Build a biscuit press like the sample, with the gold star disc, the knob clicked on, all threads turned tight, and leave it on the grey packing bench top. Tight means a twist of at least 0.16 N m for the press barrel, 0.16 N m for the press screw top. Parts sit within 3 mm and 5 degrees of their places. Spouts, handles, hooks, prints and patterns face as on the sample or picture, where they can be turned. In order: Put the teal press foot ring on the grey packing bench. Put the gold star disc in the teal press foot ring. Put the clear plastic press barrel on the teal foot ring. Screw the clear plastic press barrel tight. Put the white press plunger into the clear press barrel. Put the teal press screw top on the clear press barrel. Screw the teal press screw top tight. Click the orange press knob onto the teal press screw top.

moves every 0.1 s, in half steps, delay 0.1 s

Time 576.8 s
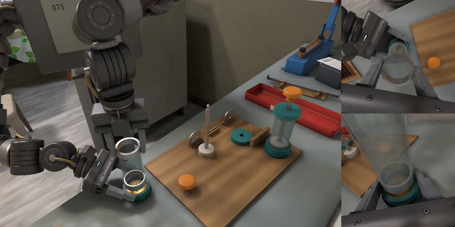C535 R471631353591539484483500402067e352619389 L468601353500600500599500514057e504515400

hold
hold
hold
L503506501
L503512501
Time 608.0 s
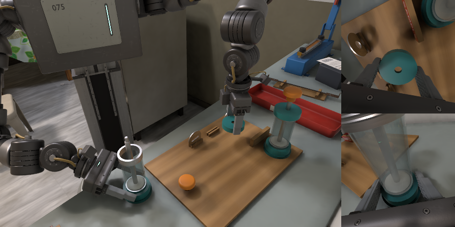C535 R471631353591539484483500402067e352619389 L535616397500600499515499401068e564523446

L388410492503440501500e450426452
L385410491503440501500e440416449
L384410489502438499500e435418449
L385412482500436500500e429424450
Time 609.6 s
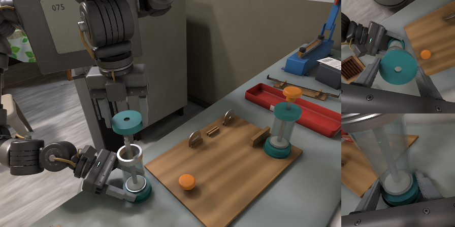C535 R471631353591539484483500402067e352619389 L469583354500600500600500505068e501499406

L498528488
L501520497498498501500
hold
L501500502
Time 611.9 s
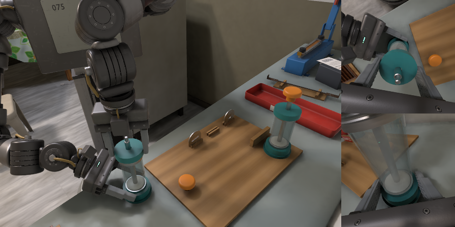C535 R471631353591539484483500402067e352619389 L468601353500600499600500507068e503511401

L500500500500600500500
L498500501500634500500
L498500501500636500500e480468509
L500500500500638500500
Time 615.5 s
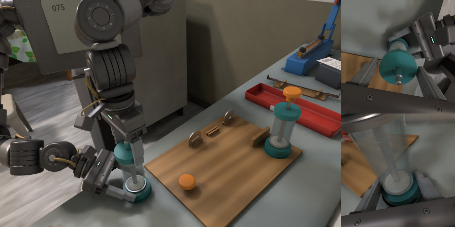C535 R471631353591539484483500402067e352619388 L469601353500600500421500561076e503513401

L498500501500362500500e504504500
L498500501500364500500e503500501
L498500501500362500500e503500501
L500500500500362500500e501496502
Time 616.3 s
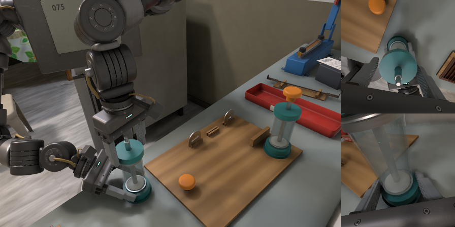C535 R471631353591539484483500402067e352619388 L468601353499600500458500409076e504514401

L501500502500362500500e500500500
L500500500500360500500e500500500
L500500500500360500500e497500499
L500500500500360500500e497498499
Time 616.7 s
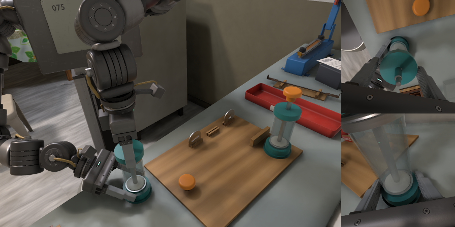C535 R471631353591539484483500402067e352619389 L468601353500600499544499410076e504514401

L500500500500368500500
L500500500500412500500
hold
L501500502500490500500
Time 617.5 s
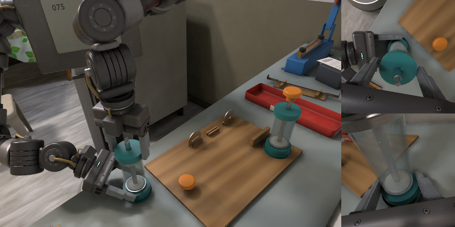C535 R471631353591539484483500402067e352619389 L469601353500600499593499464076e505515400

hold
hold
hold
L500500500500526500500e495488503
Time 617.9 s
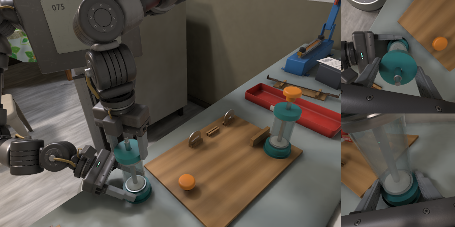C535 R471631353591539484483500402067e352619389 L469601353500600499593499463067e504515400

L500500500500574500500
L498500501500616500500
L498500501500634500500
L500500500500638500500e482466508
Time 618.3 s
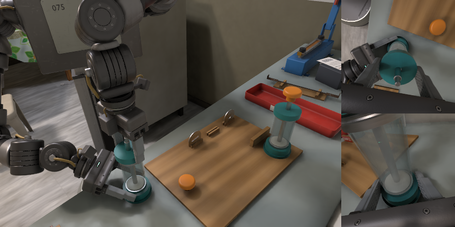C535 R471631353591539484483500402067e352619389 L469601353500600499555499416067e503511401

L498500501500638500500
L498500501500638500500
L498500501500638500500
L500500500500640500500
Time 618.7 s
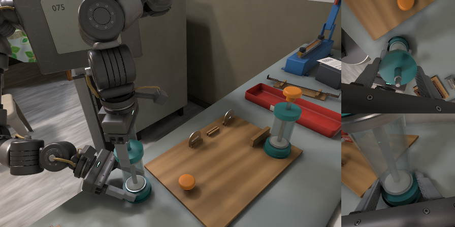C535 R471631353591539484483500402067e352619389 L468601353500600499469499405067e500505403

L500500500500640500500e491492500
L500500500500640500500e497500499
L500500500500640500500e501504497
L501500502500640500500e497500499
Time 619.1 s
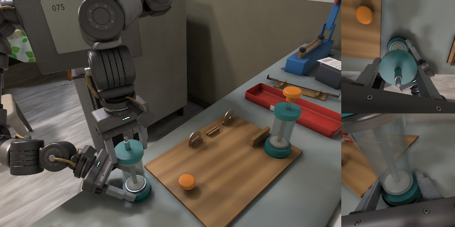C535 R471631353591539484483500402067e352619389 L468601353499600500406500466067e498504403

L501500502500638500500e499500498
L501500502500638500500e501504497
L500500500500638500500e499502498
L500500500500640500500e497500499
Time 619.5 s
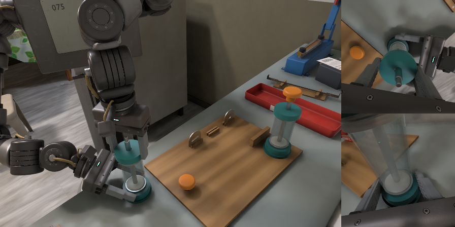C535 R471631353591539484483500402067e352619389 L468602353500600501421500561067e498504403

L500500500500640500500e498498501
L500500500500640500500e500500500
L500500500500638500500e503502501
L500500500500638500500e501500502
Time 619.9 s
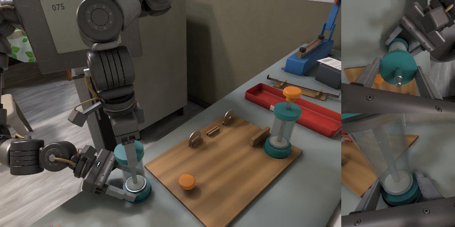C535 R471631353591539484483500402067e352619389 L468602353501600500498500600067e498504403

L501500502500638500500e501498502
L501500502500612500510
L500500500500564500509
hold
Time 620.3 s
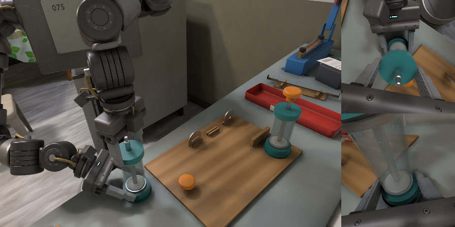C535 R471631353591539484483500402067e352619389 L468602353501600500555500583076e497503403

L500500500
hold
hold
L500500500500450500500
L500500500500400500500
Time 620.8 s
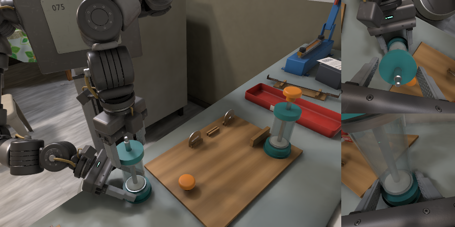C535 R471631353591539484483500402067e352619389 L468602353501600500550500586076e497504403

L500500500500366500500
L500500500500362500500
L501500502500362500500
L501500502500362500500
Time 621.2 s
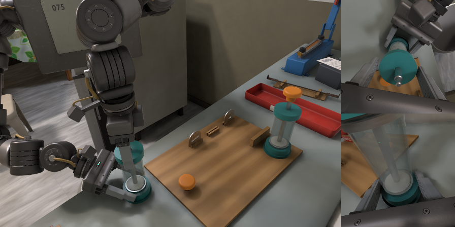C535 R471631353591539484483500402067e352619389 L468602353500600501466500594076e501510401

L500498500500362500500
L500500500500362500500e510518497
L498500501500360500500e506510499
L498500501500362500500e503500501
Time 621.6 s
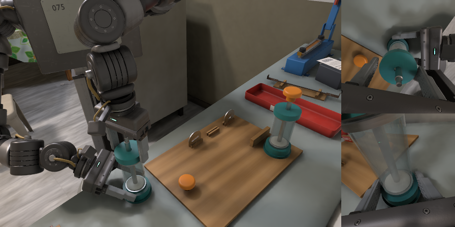C535 R471631353591539484483500402067e352619388 L469602353500600501405500531076e504514401

L498498501500362500500e500498500
L500500500500362500500e502502499
L500500500500362500500e499502498
L500500500500362500500e500500500
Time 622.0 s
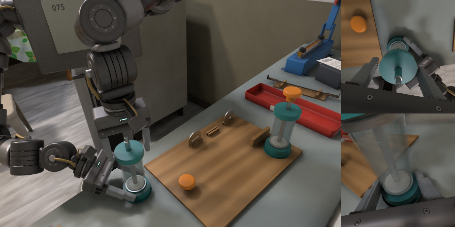C535 R471631353591539484483500402067e352619388 L468602353499600500423499437076e504514401

L502500499500362500500e500498500
L500500500500360500500e500498500
L500500500500362500500e500500500
L501500502500362500500e499502498
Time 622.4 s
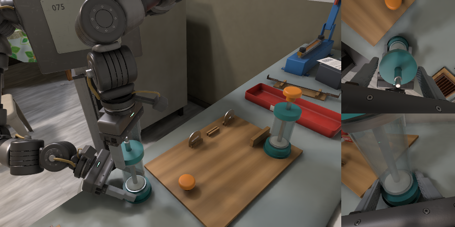C535 R471631353591539484483500402067e352619389 L468602353499600499490499401076e504514401

L500498500500362500500e497500499
L501500502500360500500e499502498
L500500500500360500500e497502499
L500500500500360500500e497500499
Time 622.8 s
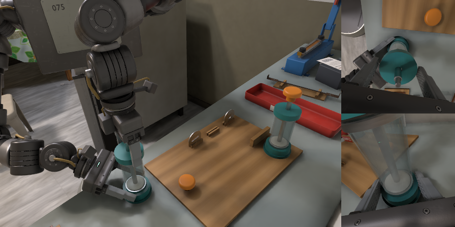C535 R471631353591539484483500402067e352619389 L468602353500600499572499430076e504514401

L500500500500362500500e499504498
L501498502500370500486e502504499
L501500502501410502500
hold
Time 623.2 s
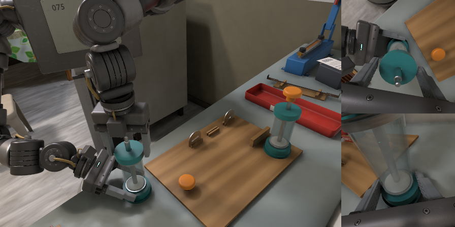C535 R471631353591539484483500402067e352619389 L468602353501600500600499503068e504515400

L500500500500490500500
hold
hold
hold
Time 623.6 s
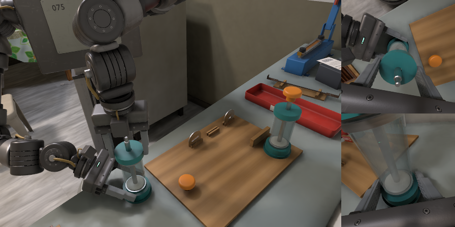C535 R471631353591539484483500402067e352619389 L468602353501600500600499507067e504515400

L500502500500548500500
L500502500500598500500e491476505
L500502500500632500500
L500502500500636500500
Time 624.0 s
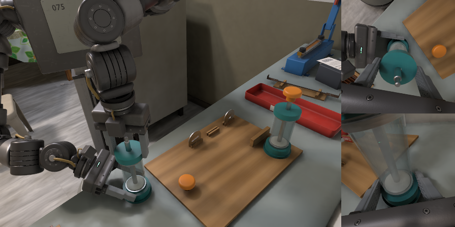C535 R471631353591539484483500402067e352619389 L469602353500600499591499459067e503512401

L500502500500634500500e484468509
L498502501500634500500
L498502501500634500500
L498502501500636500500
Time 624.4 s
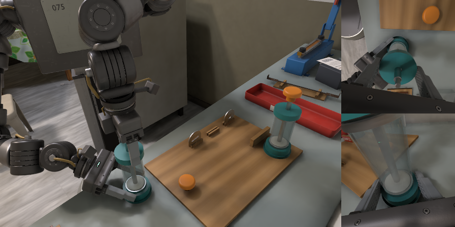C535 R471631353591539484483500402067e352619389 L469602353500600499528499404067e500506403

L498502501500636500500e486484503
L498502501502636499500e494496501
L498502501502636499500e499504498
L500502500502636499500e499504498
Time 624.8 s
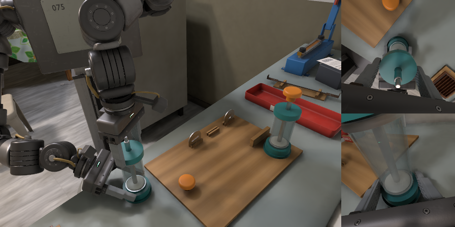C535 R471631353591539484483500402067e352619389 L468602353500600500444500417067e499505403

L500502500500636500500e497500499
L501502502500634500500e497500499
L501502502500636500500e499504498
L500502500502636499500e497502499
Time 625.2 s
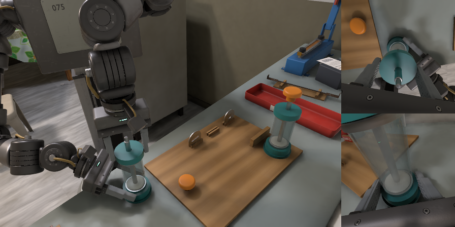C535 R471631353591539484483500402067e352619389 L468602353500600500400500501067e498504403

L500502500502636499500e497502499
L501502502500634500500e499502498
L501502502500634500500e502502499
L501502502500634500500e500500500
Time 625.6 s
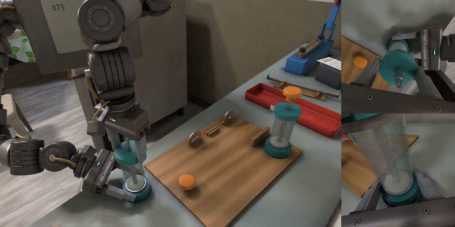C535 R471631353591539484483500402067e352619389 L468602353500600500428500570067e498505403

L500502500500636500500e497500499
L500502500500636500500e500502500
L500502500500636500500e502504499
L500502500500632500500
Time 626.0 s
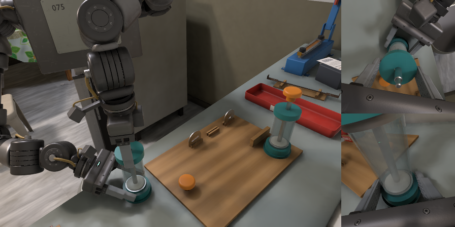C535 R471631353591539484483500402067e352619388 L468602353500600500519500598067e498505403

L502500499500612500500
L500500500500588500500
L500500500500562500500
L500500500500546500500
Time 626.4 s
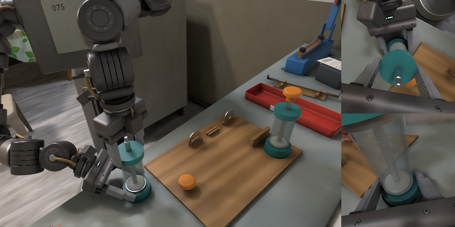C535 R471631353591539483482500402067e352619389 L468602353501600500564500577067e495502404

L502500499500528500500
hold
hold
hold
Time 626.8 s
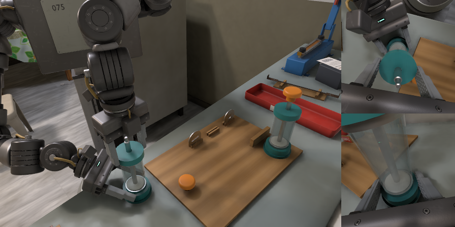C535 R471631352591539483482500402067e352619389 L468602353500600500572499569067e495502404

L501500502500502500513
hold
hold
L500500500
L500488500
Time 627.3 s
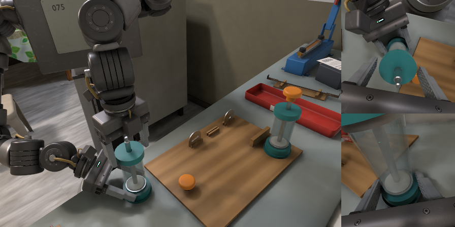C535 R471631353591539484483500402067e352619388 L469602353500600500573500568080e495501404

L500464500
L503442501498494501500
L507430501494482501500
L516448505489462504482
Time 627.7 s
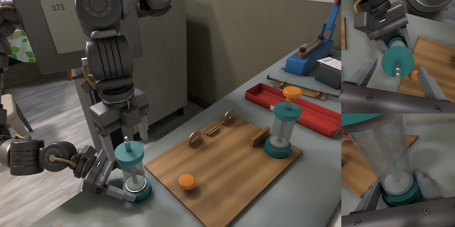C535 R471631353591539484483500402067e352619388 L469594353500600499570501571080e496496407

L528476505482442508500
L539512508476422514500
L548538508472406520500
L551554508469396526500
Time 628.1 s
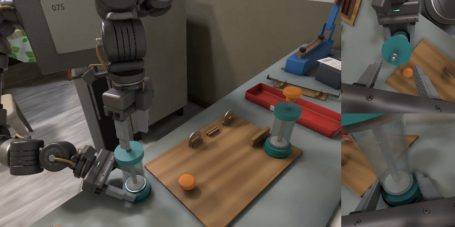C535 R471631353591539484483500402067e352619388 L475593354496599484531517594062e512496411

L553562509468392534500
L553562509469394538500
L554564511469394543500
L553562509469398547500
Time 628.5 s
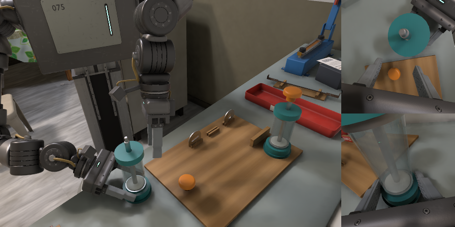C535 R471631353591539484483500402067e352619388 L485605356493592460459534585062e533510415

L554562511469400552500
L553558509468406554500e580592540
L551552508470416553500e570590543
L543546508473430547500
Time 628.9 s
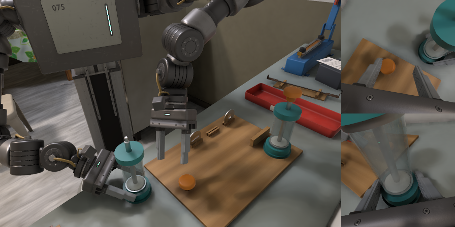C535 R471631353591539484483500402067e352619389 L495616357494579439410522537062e548527422

L536538507479444539500
L526528506483460530500
L518518504488474523500
L511510503492484514500
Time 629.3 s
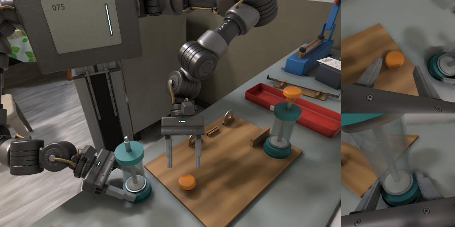C535 R471631353591539484483500402067e352619389 L501622358497571430400503507062e556539429

hold
L500502500
hold
hold
L500512488500500500494
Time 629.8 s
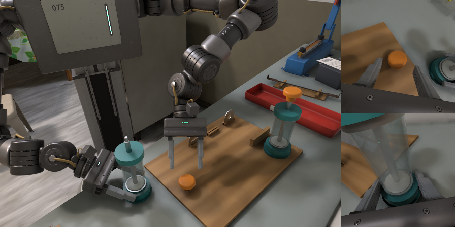C535 R471631353591539484483500402067e352619389 L502622358497570428400500504062e557541430

L500524475
L501532465
L500532463
L502526471
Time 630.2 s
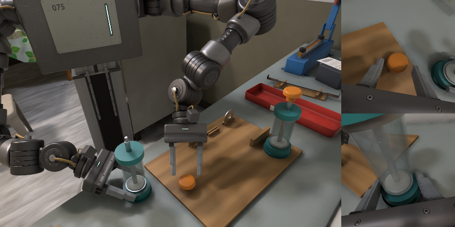C535 R471631353591539484483500402067e352619389 L502627354497570428400500504056e555545428

L500520479
hold
L500504496
hold
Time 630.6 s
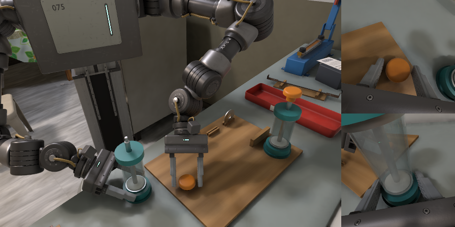C535 R471631353591539484483500402067e352619389 L502630350497570428400500504056e553548427

L500500500500500500477
hold
hold
hold
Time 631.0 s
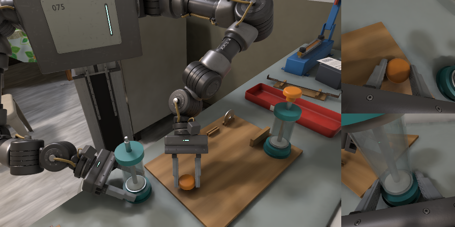C535 R471631353591539484483500402067e352619389 L502630350497570428400500504042e553548427

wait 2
L500478500e501478497
L497454499500502500500e501458497
L488424500500506500500
L475408500500510500500
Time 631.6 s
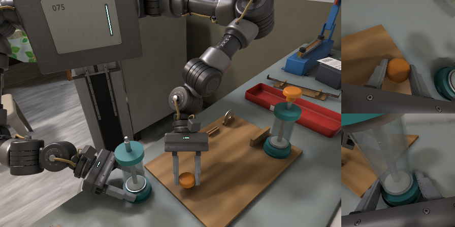C535 R471631353591539484483500402067e352619388 L501625350497570428400500505042e554542427

L463390500500514500500
L456380499500516500500
L452374499500518500500e482402501
L450376500502518499500e479402503
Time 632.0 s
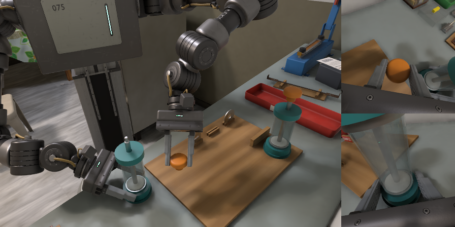C535 R471631353591539484483500402067e352619389 L495605350490569429401500514042e552526427

L450384500502518499500e475408505
L452400499500516500500e475426505
L444422499500516500500
L434446500500516500500
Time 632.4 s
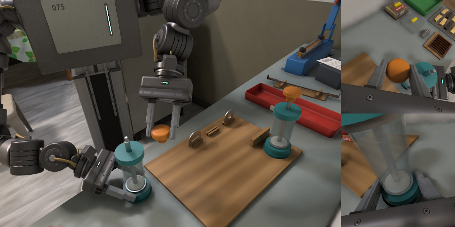C535 R471631353591539484483500402067e352619389 L485584350483570430403500524042e547511428

L425472501500514500500
L425490501500512500500
L438508500500508500500
L456518499501506502500
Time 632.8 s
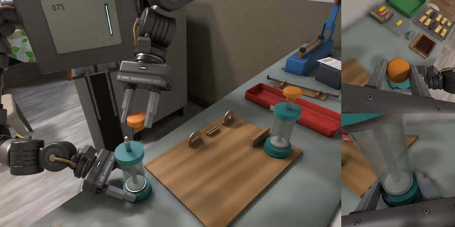C535 R471631353591539484483500402067e352619389 L472579351477570432406501533042e540508422

L477526499
L491526500
hold
L501506502
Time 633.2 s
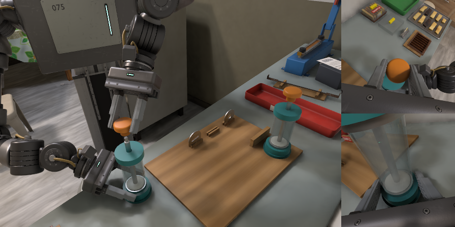C535 R471631353591539484483500402067e352619389 L468583351475570433406500535042e539511419

hold
hold
L499506498
L501510497
